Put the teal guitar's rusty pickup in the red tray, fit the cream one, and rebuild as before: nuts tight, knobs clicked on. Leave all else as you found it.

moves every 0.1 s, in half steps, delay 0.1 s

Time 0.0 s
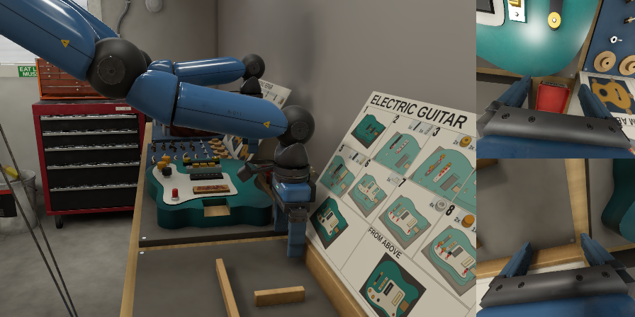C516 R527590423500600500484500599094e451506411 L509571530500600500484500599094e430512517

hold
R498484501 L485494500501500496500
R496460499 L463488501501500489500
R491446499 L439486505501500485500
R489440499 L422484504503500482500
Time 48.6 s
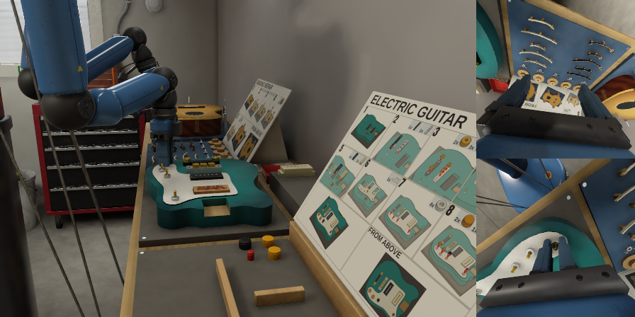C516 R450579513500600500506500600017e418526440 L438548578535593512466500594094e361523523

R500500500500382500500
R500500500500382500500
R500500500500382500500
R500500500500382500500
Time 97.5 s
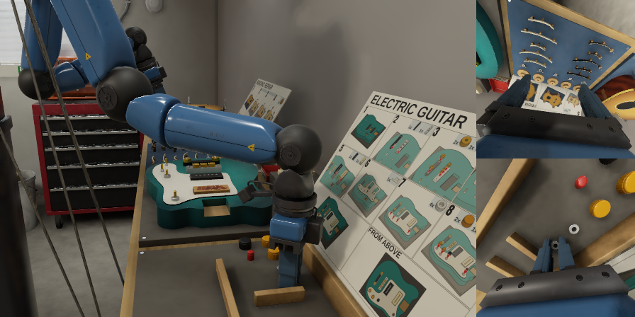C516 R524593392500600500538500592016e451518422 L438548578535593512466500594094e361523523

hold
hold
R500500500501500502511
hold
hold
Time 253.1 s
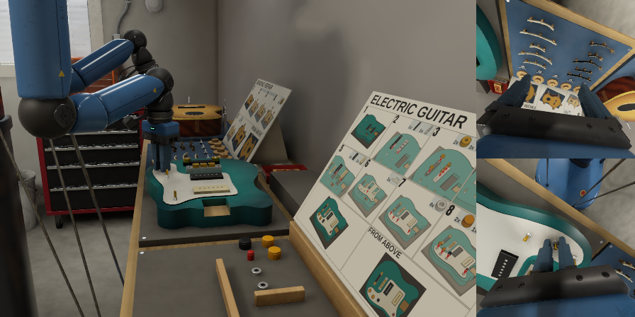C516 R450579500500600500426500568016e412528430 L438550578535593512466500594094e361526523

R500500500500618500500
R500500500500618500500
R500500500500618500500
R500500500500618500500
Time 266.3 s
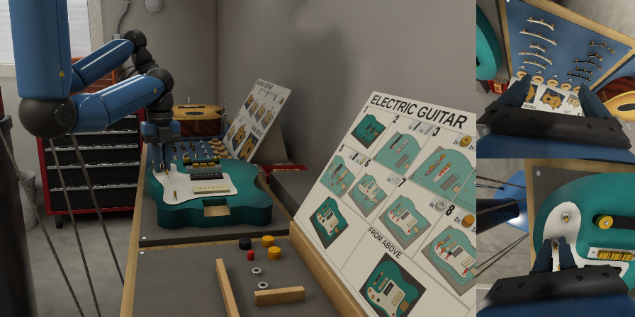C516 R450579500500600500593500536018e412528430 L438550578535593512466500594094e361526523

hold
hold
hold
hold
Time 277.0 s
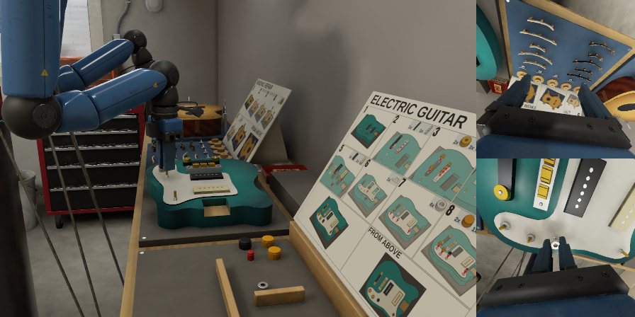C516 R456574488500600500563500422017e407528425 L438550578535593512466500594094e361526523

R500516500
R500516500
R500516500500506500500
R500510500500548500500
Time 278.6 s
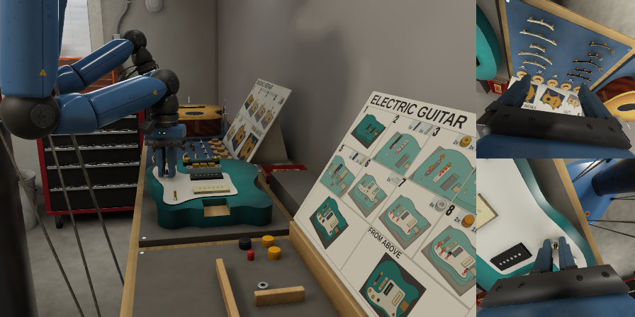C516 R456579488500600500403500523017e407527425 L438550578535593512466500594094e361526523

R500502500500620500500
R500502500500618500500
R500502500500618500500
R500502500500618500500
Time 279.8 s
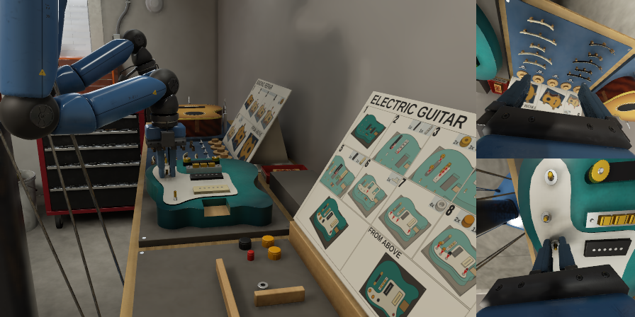C516 R456579488500600500598500522017e407527425 L438550578535593512466500594094e361526523

R500502500500612500500
R500502500500568500500
R500502500500524500500
hold
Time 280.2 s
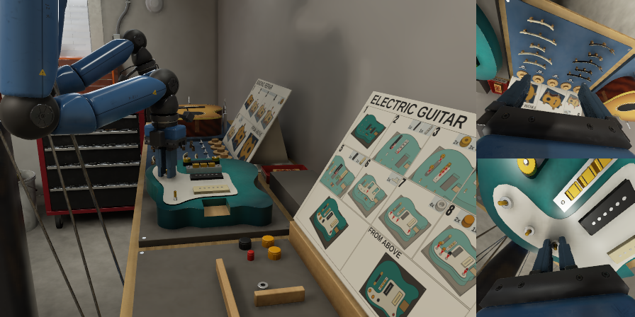C516 R456579488500600500591500459017e407527425 L438550578535593512466500594094e361526523

hold
R500500500
hold
hold
hold
R500500500500500500510
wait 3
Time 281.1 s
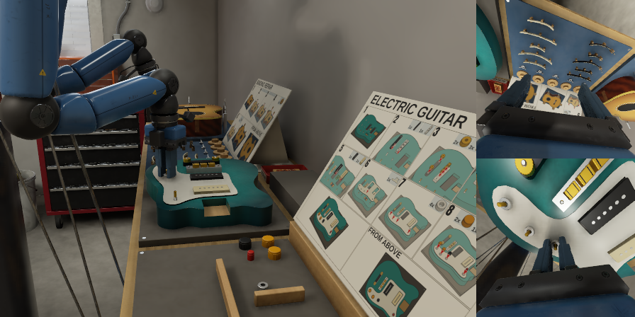C516 R456579488500600500591500458017e407527425 L438550578535593512466500594094e361526523

R500500500500496500500
R500500500500460500500
R500500500500414500500
R500500500500388500500
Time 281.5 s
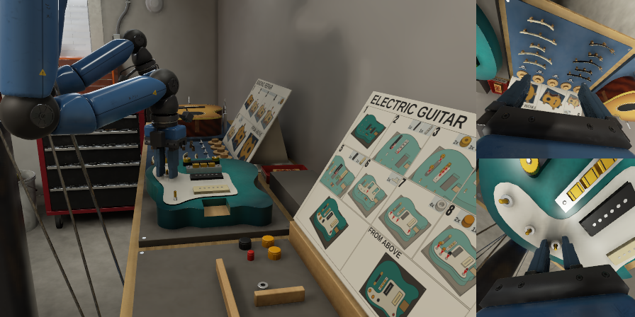C516 R456579488500600500596500470027e407527425 L438550578535593512466500594094e361526523

R498500501500382500500
R498500501500384500500
R500500500500382500500
R500498500500382500500
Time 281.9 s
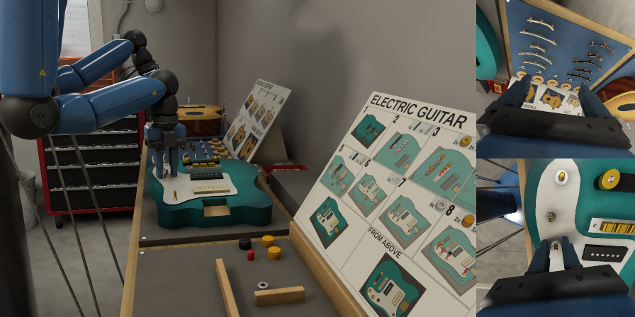C516 R455579488500600500584500554027e407527424 L438550578535593512466500594094e361526523

R500498500500382500500
R500500500500382500500
R500500500500384500500
R500500500498384501500
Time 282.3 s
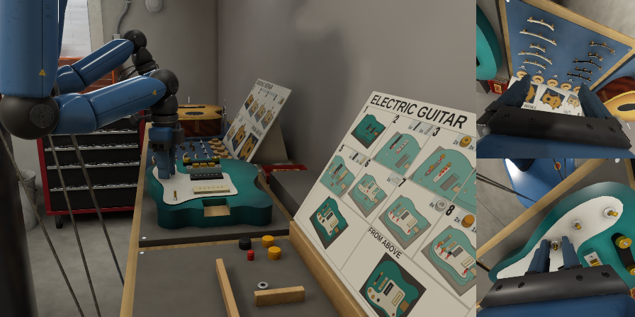C516 R455579488500600500510499599027e407527425 L438550578535593512466500594094e361526523

R500500500498382501500
R500500500500382500500
R500498500500382500500
R500498500500382500500
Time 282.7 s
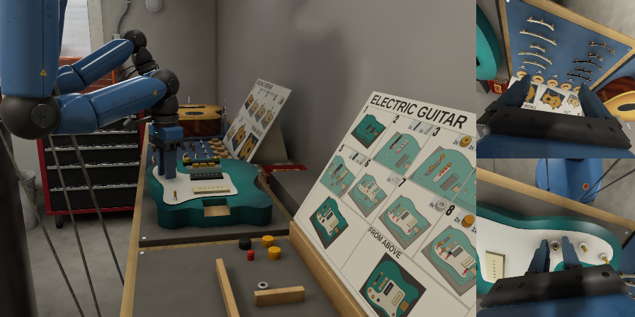C516 R455579488500600500429500570027e407527425 L438550578535593512466500594094e361526523

R500500500500382500500
R500500500500384500500
R500500500500384500500
R500498500500382500500
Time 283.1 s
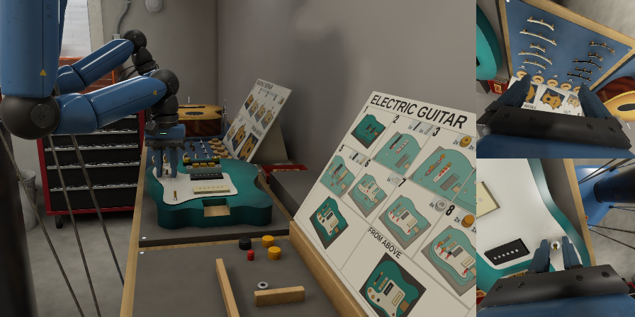C516 R455579488500600500401500488027e407527425 L438550578535593512466500594094e361526523

R500498500500382500500
R500500500500382500500
R500500500500386500481
R500500500500424500500
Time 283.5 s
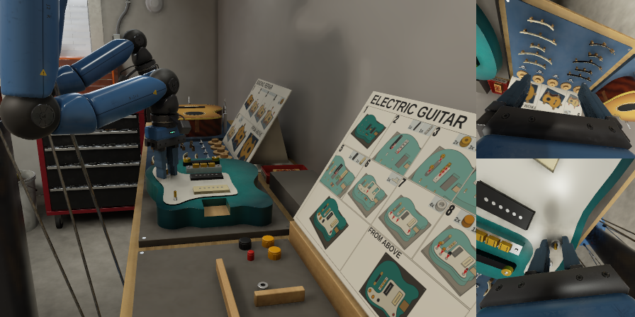C516 R455579488500600500448500415027e407527425 L438550578535593512466500594094e361526523

R500500500500470500500
hold
hold
hold
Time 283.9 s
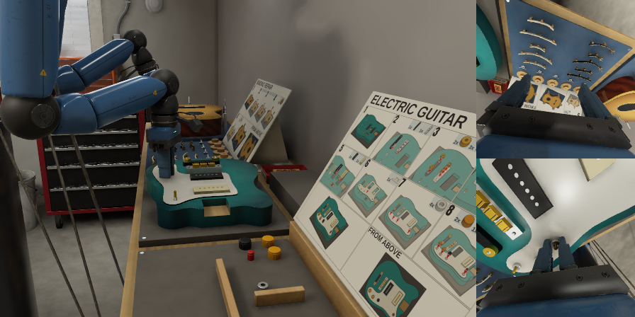C516 R455579488500600500480500402016e407527425 L438550578535593512466500594094e361526523

R500498500500504500500
R500498500500540500500
R500498500500588500500
R500498500500612500500
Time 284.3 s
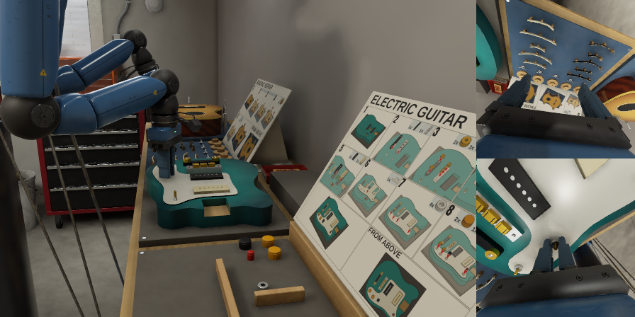C516 R455579488500600500468500405016e407527425 L438550578535593512466500594094e361526523

R500498500500616500500
R500498500500618500500
R500498500500618500500
R500498500500618500500
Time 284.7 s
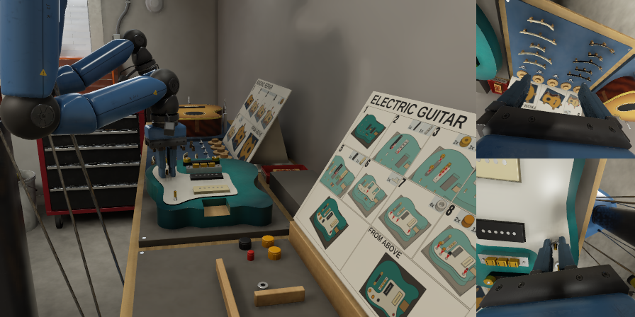C516 R456579488500600500407500464016e407527425 L438550578535593512466500594094e361526523

R500498500500618500500
R499498498500618500500
R499498498500616500500
R498498501498616501500
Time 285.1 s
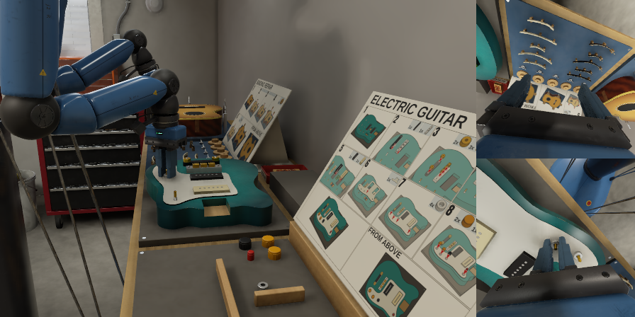C516 R456579488500600500414500551016e407527425 L438550578535593512466500594094e361526523

R498498501498618501500
R498498501500618500500
R498498501500618500500
R498498501500618500500
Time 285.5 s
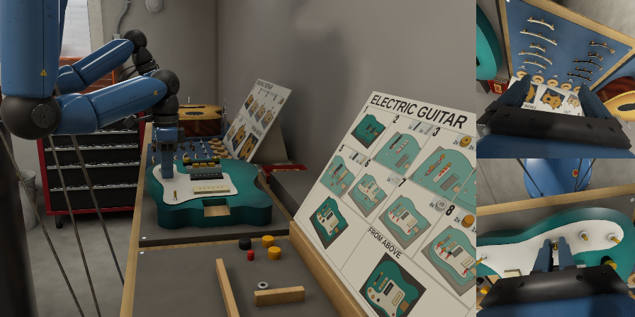C516 R456579488500600500486500599016e407527425 L438550578535593512466500594094e361526523

R498498501500618500500
R498498501500616500500
R498498501500618500500
R498498501500618500500
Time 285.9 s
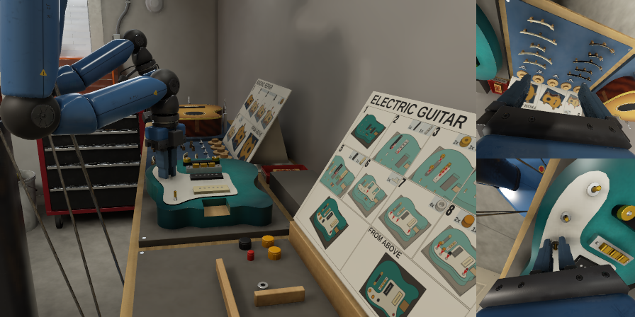C516 R456579488500600500568500573016e407527425 L438550578535593512466500594094e361526523

R498498501500616500500
R498498501500618500500
R499498503499616498500
R501498502499578498500
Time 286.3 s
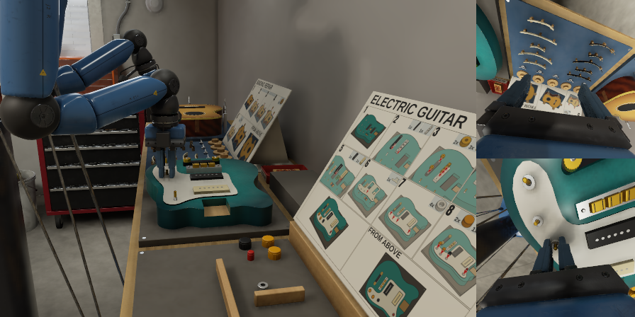C516 R456579488500600500600500492016e407527425 L438550578535593512466500594094e361526523

R501498502500530500500
hold
hold
R501498502502498499511
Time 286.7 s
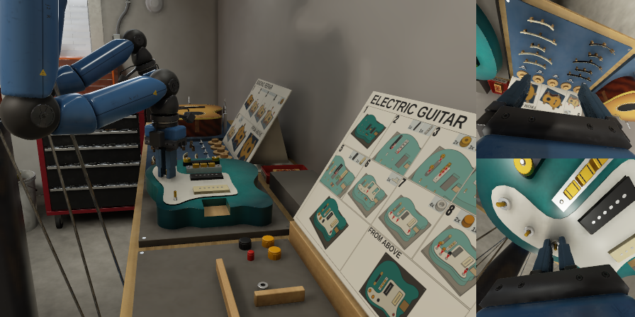C516 R456579488500600500591500458016e407527425 L438550578535593512466500594094e361526523

hold
R501498502500500500500
hold
R497500499500496500500
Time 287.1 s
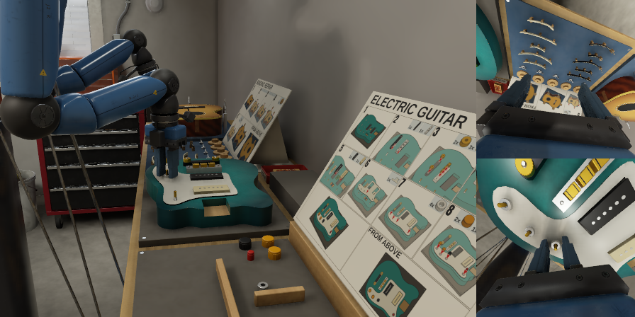C516 R456579488500600500591500458027e407527425 L438550578535593512466500594094e361526523

R499500498500460500500
R499500498500412500500
R500500500500388500500
R500500500500384500500
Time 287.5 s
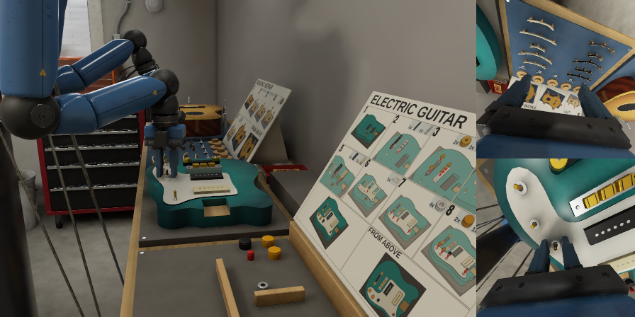C516 R456579488500600500600500501027e407527425 L438550578535593512466500594094e361526523

R500500500500384500500
R500500500500382500500
R500500500500382500500
R500500500500382500500
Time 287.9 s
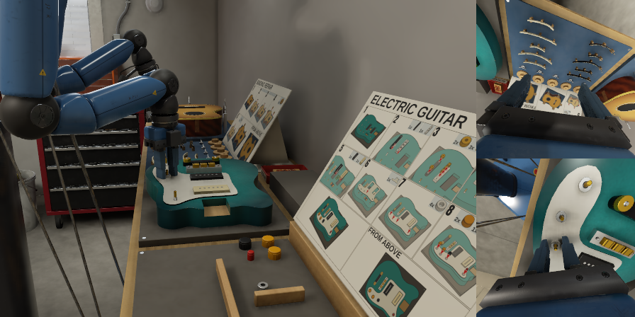C516 R456579488500600500562500579027e407527425 L438550578535593512466500594094e361526523

R500498500501382502500
R500498500501382502500
R500500500500382500500
R500500500499384498500
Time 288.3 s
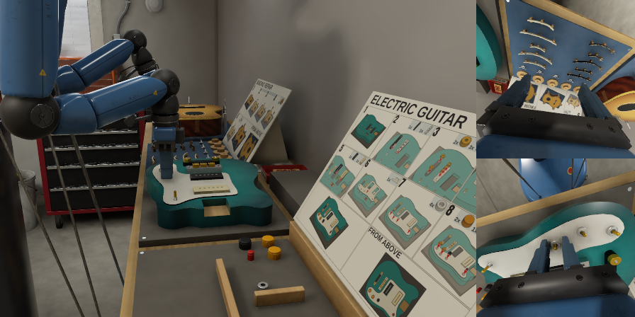C516 R456579488499600501477499597027e407527425 L438550578535593512466500594094e361526523

R500500500500382500500
R500500500500382500500
R500500500500384500500
R497498499500382500500
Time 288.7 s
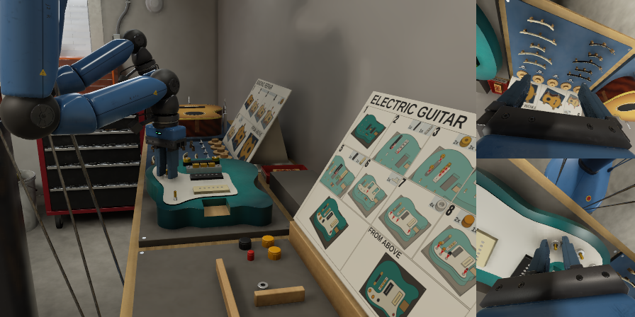C516 R456579488500600500410500543027e407527425 L438550578535593512466500594094e361526523

R500498500500382500500
R500500500500382500500
R500500500500382500500
R500500500500382500500
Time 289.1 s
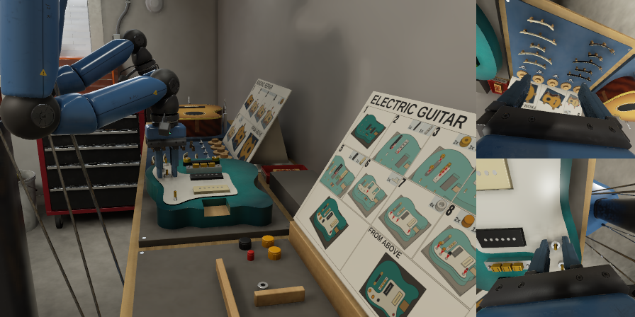C516 R456579488500600500410500456027e407527425 L438550578535593512466500594094e361526523

R500500500500382500500
R500500500500386500481
R500498500500424500500
R500498500500470500500
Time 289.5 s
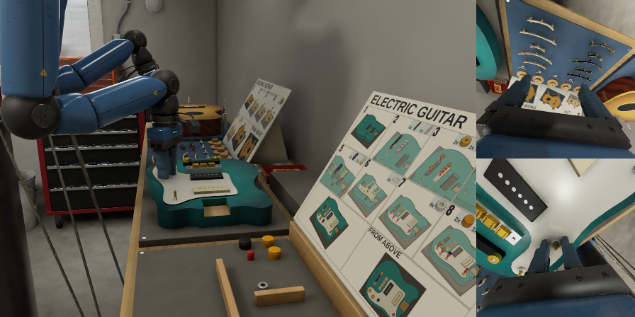C516 R456579488500600499474499403027e407527425 L438550578535593512466500594094e361526523

hold
hold
hold
R500500500502504499500
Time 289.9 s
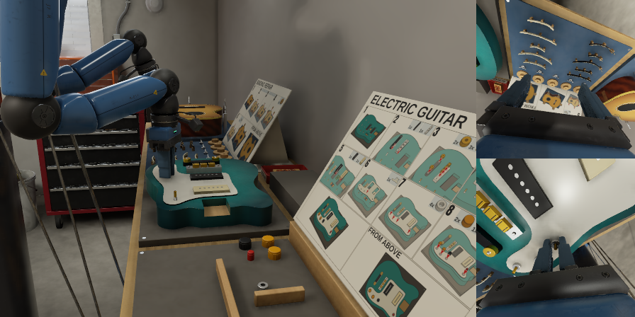C516 R456579488500600499480499402017e407527425 L438550578535593512466500594094e361526523

R500500500502540499500
R500500500500588500500
R500500500500612500500
R500500500500616500500
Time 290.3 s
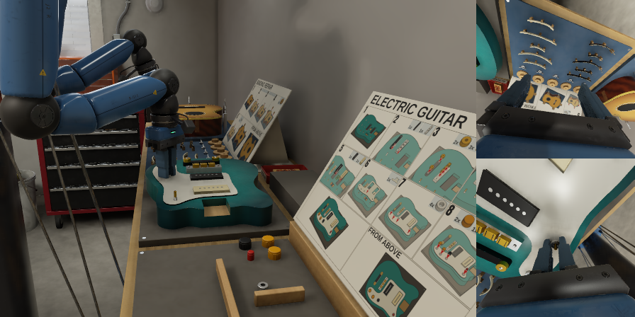C516 R456579488500600500440500420017e407527425 L438550578535593512466500594094e361526523

R500500500500618500500
R500500500500618500500
R500500500500618500500
R500500500500618500500
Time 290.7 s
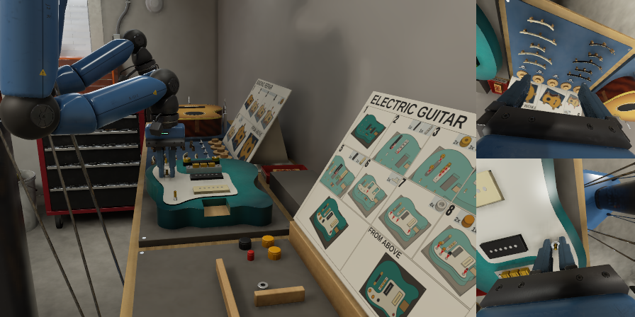C516 R456579488500600500400500497017e407527425 L438550578535593512466500594094e361526523

R500500500500618500500
R500500500500618500500
R498500501500618500500
R498500501500616500500
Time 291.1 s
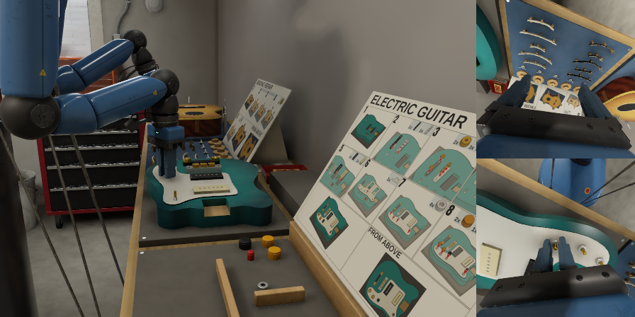C516 R456579488500600500435500576017e407527425 L438550578535593512466500594094e361526523

R498500501500616500500
R498500501500618500500
R498500501500618500500
R498500501500618500500
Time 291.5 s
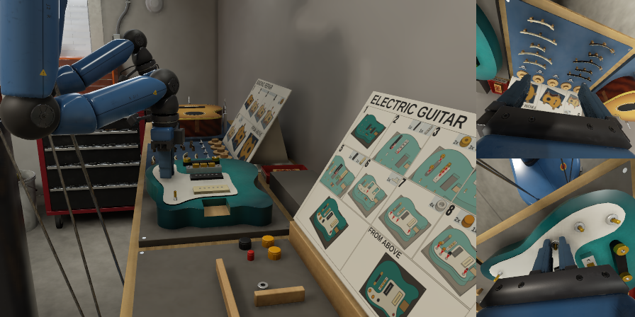C516 R456579488500600500519500598017e407527425 L438550578535593512466500594094e361526523

R498500501500618500500
R498500501500618500500
R498500501500618500500
R498500501502616499500
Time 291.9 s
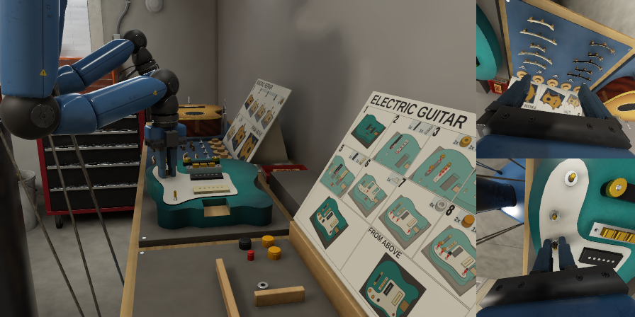C516 R456579488500600500589500546017e407527425 L438550578535593512466500594094e361526523

R498500501502616499500
R500500500500614500500
R500500500500578500500
R500500500500532500500
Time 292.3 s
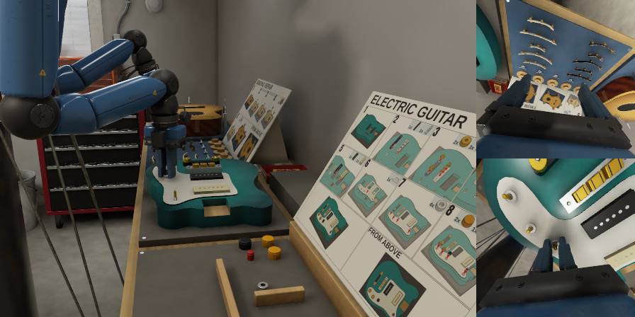C516 R456579488500600500593500464017e407527425 L438550578535593512466500594094e361526523

hold
hold
R500500500500500500510
hold
hold
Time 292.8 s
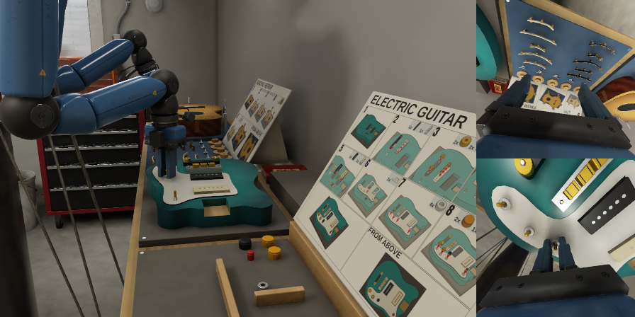C516 R456579488500600500591500458017e407527425 L438550578535593512466500594094e361526523

hold
R500500500500496500500
R500500500500460500500
R500500500500414500500
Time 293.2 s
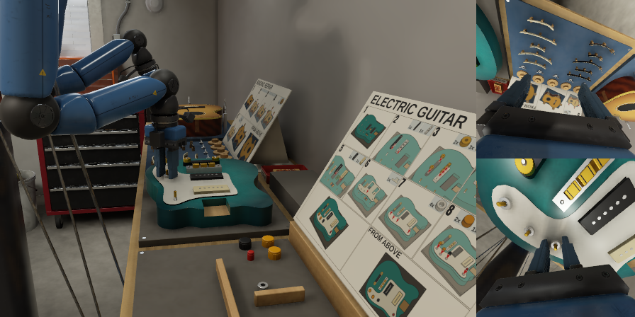C516 R456579488500600500593500463027e407527425 L438550578535593512466500594094e361526523

R498498501500392500500
R498498501500388500500
R500500500500386500500
R500500500500386500500
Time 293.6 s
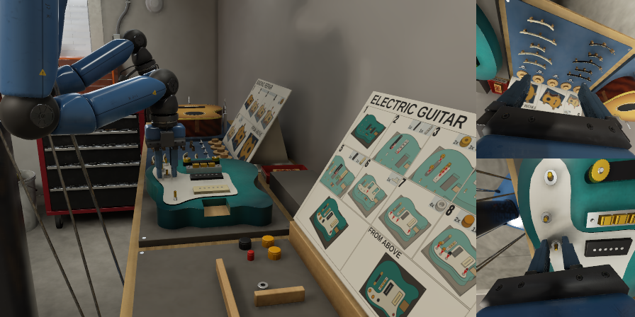C516 R455579488500600500591500541027e407527425 L438550578535593512466500594094e361526523

R500500500501386502500
R500500500501386502500
R500500500500386500500
R500498500500386500500
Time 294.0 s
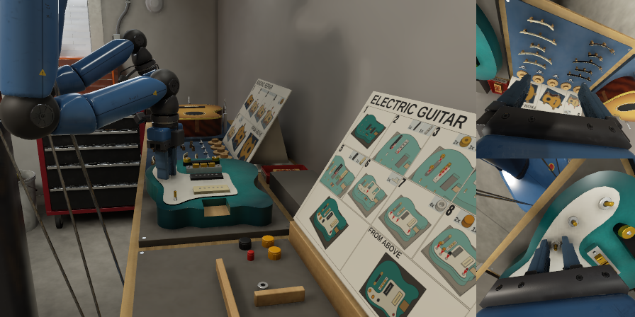C516 R455579488500600500527500596027e407527425 L438550578535593512466500594094e361526523

R500498500500386500500
R500500500500388500500
R500500500500386500500
R500500500500386500500
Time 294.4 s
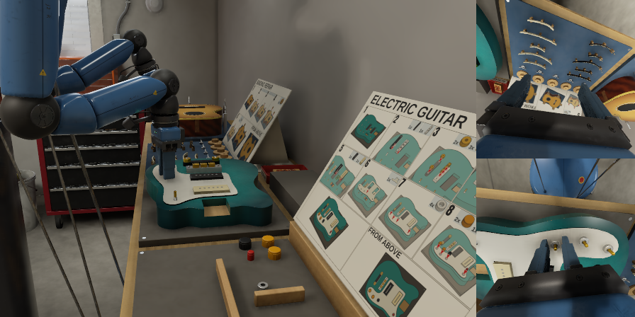C516 R455579488500600500444500583027e407527425 L438550578535593512466500594094e361526523

R500500500500386500500
R500500500500386500500
R500498500500386500500
R500498500500386500500
